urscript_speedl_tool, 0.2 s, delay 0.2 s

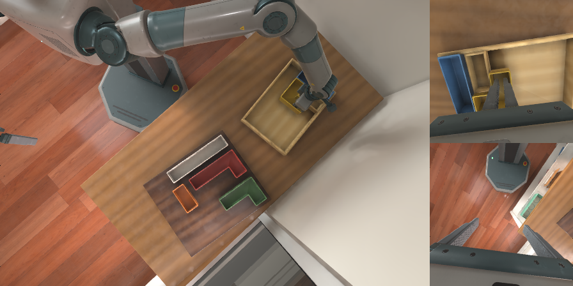R -645 833 104, 0 100 0, 92 0 -40, 128. L 368 1086 265, 0 100 0, -64 0 -77, 13. Base. Camera 1128, 1 100 9, 100 -1 0

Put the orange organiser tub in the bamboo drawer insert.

speedl(in_tool([0.000, 0.000, 0.000, 0.00, 0.00, 0.00]), a=5) # right
rq_move(0) # right
speedl(in_tool([0.001, 0.004, -0.095, 0.00, 0.00, 0.00]), a=5) # left
rq_move(229) # left
set_base([0.000, 0.000, 0.00])
